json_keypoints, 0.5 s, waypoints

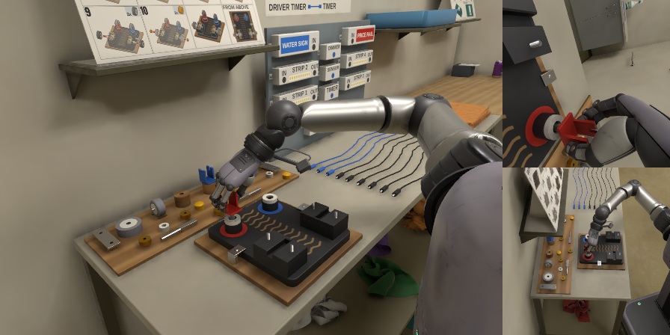R 468 -224 87, 41 -17 -90, 37 93 0, 26, tips 13 20 104, 20 58 105, 5 58 105, -8 36 46. Base. Camera 173 305 426, 38 -83 -40, -92 -40 -5
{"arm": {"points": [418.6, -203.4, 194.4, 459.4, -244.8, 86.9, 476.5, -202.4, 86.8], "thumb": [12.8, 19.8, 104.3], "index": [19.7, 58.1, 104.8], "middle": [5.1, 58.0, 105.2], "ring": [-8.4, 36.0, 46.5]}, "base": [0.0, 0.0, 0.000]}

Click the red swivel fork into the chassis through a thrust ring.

{"arm": {"points": [418.1, -203.2, 174.3, 461.7, -237.5, 66.8, 473.1, -209.3, 66.7], "thumb": [16.8, 54.9, 89.3], "index": [17.8, 40.6, 99.3], "middle": [4.2, 40.0, 97.7], "ring": [-8.4, 36.0, 47.4]}, "base": [-0.1, 0.1, 0.000]}
